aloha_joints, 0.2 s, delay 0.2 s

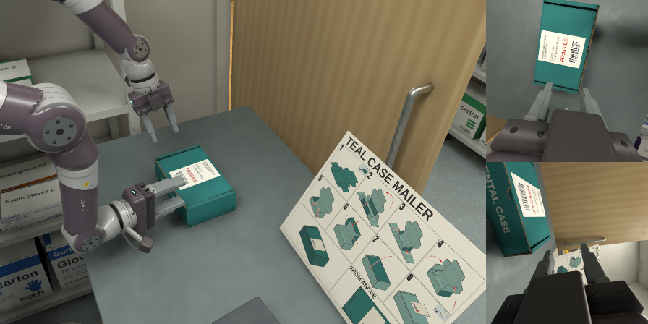R joints -8 31 80 77 -5 -92 -90, 492 -111 142, 97 22 -9, 9 1 100, 50. L joints -6 35 22 86 29 28 -108, 533 91 164, 17 -25 -95, -98 -5 -17, 50. Torso joints 824. Base. Camera 266 -808 846, 38 67 -64, 89 -46 4
[-0.099, 0.618, 0.379, 1.503, 0.505, 0.488, -1.878, 0.53, -0.139, 0.533, 1.393, 1.349, -0.079, -1.612, -1.576, 0.53, 0.824, 0.000, 0.000, 0.000]

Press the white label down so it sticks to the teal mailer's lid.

done
